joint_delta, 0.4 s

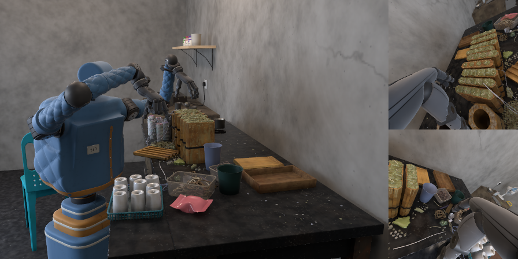R joints 130 10 -78 100 -98 102 -92, 487 29 1087, 0 0 -100, 100 0 0, 71, tips 17 -13 122, 29 105 124, 6 43 77, -13 40 67. L joints -27 83 104 116 101 -116 21, 319 490 1119, 0 0 -100, -100 0 0, 96, tips 17 13 122, 29 -106 123, 6 -107 125, -18 -107 121. Torso joints 217. Camera 1404 -1068 1360, -54 81 -22, 84 55 0

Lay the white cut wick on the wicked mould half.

R443555442566456371451476t500516501i498479494m500501498r500500500 L499499499501500501500500
